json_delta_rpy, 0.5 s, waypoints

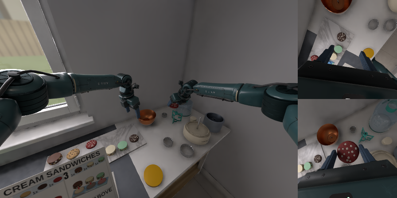R 703 -220 268, 57 16 -81, 26 -97 -1, 69. L 600 55 276, 13 -12 -98, -70 -71 0, 80. Base. Head -4 28. Camera 121 -6 621, 88 -6 -47, -7 -100 0

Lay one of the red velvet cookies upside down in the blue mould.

{"right": {"position": {"x": -0.8, "y": -0.3, "z": 0.9}, "rotation": {"roll": 0.0, "pitch": -0.1, "yaw": -0.1}, "grip": 0.61}, "left": {"position": {"x": -0.5, "y": 0.0, "z": -0.1}, "rotation": {"roll": -0.2, "pitch": 0.1, "yaw": -0.5}}, "base": {"forward": 0.6, "left": -3.2, "turn_left": -1.3}}
